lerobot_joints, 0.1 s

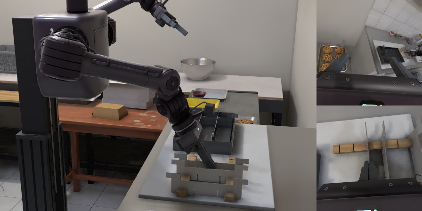R joints 110 69 -125 118 -49 -26 -47, 524 -295 42, 55 -2 -83, -4 -100 0, 1. L joints 91 131 -63 113 -61 50 -86, 339 481 324, 73 -47 -50, -31 -87 38, 110. Torso joints 749. Base. Camera 561 -1433 554, -15 95 -29, 99 16 0
{"right_j1.pos": 110.4, "right_j2.pos": 69.2, "right_j3.pos": -125.1, "right_j4.pos": 118.5, "right_j5.pos": -48.9, "right_j6.pos": -25.9, "right_j7.pos": -46.7, "right_grip.pos": 1, "left_j1.pos": 91.0, "left_j2.pos": 130.5, "left_j3.pos": -63.1, "left_j4.pos": 113.0, "left_j5.pos": -61.2, "left_j6.pos": 49.9, "left_j7.pos": -86.5, "left_grip.pos": 100, "t1.pos": 748.6, "forward.pos": 0.0, "left.pos": 0.0, "turn_left.pos": 0.0}

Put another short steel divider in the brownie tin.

{"right_j1.pos": 112.7, "right_j2.pos": 69.9, "right_j3.pos": -123.2, "right_j4.pos": 119.6, "right_j5.pos": -52.9, "right_j6.pos": -24.3, "right_j7.pos": -45.1, "right_grip.pos": 0, "left_j1.pos": 91.0, "left_j2.pos": 130.6, "left_j3.pos": -63.2, "left_j4.pos": 113.0, "left_j5.pos": -61.2, "left_j6.pos": 50.0, "left_j7.pos": -86.5, "left_grip.pos": 100, "t1.pos": 748.7, "forward.pos": 0.0, "left.pos": 0.0, "turn_left.pos": 0.0}
